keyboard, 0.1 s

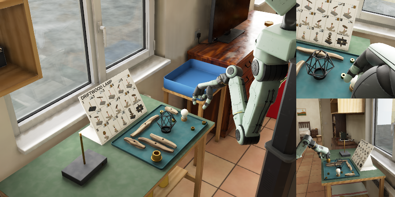R 285 1004 1562, -29 91 -30, -71 1 70, 28, tips 20 23 148, 19 89 150, 8 52 90, -14 48 80. Base. Camera 1196, 0 53 85, 100 0 0

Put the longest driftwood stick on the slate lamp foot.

> a18 f4 w15 q2 x1
